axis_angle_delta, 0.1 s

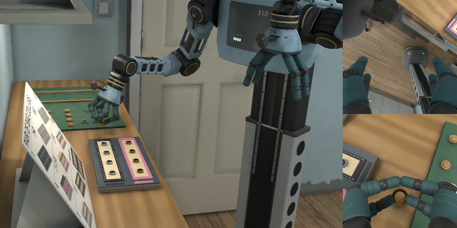R 413 -396 908, 49 -6 -87, -13 -99 0, 0, tips 19 -5 109, 19 8 109, -19 17 110, -19 -17 109. L 431 289 1210, 0 0 -100, 0 -100 0, 112, tips 19 66 131, 19 -66 131, -19 -66 131, -19 66 131. Base. Camera 1326 814 1494, -68 -65 -34, -70 71 5

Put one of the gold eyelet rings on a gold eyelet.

right position: 0.8 7.2 0.0; rotation: 0.10 0.59 0.80 4.4; thumb: 0.0 0.2 0.0; index: 0.0 -0.2 -0.1; middle: 0.0 -0.4 -0.2; ring: 0.0 0.3 -0.2
left position: 0.0 0.0 0.0
base: 0.0 0.0 0.0
